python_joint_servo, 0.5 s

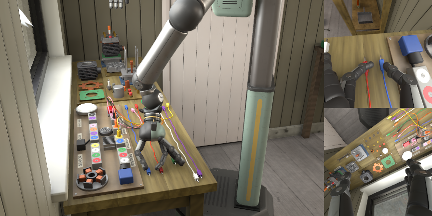R joints 127 -2 -118 79 -68 42 80, 546 39 454, 0 0 -100, 0 100 0, 126, tips 0 -75 145, 23 74 147, 0 74 147, -23 74 147. L joints 39 74 -96 88 -55 -48 -55, 237 667 23, -15 64 -75, 97 25 2, 21, tips 0 21 145, 23 -102 129, 0 -18 147, -23 -101 130. Torso joints 910. Base. Camera -33 1587 686, 22 -88 -43, -97 -24 -1
right.servo_j([2.221, -0.038, -2.060, 1.380, -1.195, 0.732, 1.396])
right.gripper.move(0.126)
right.move_thumb(0.000, -0.075, 0.145)
right.move_index(0.023, 0.074, 0.147)
right.move_middle(0.000, 0.074, 0.147)
right.move_ring(-0.023, 0.074, 0.147)
left.servo_j([0.677, 1.293, -1.668, 1.536, -0.969, -0.837, -0.957])
left.gripper.move(0.021)
left.move_thumb(0.000, 0.021, 0.145)
left.move_index(0.023, -0.102, 0.129)
left.move_middle(0.000, -0.018, 0.147)
left.move_ring(-0.023, -0.101, 0.130)
torso.move(0.910)
base.move(0.000, 0.000, 0.000)

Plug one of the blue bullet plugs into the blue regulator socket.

right.servo_j([2.221, -0.041, -2.061, 1.377, -1.196, 0.734, 1.395])
left.servo_j([0.673, 1.263, -1.667, 1.481, -0.947, -0.813, -0.990])
left.gripper.move(0.019)
left.move_thumb(0.000, 0.019, 0.145)
left.move_ring(-0.023, -0.102, 0.130)
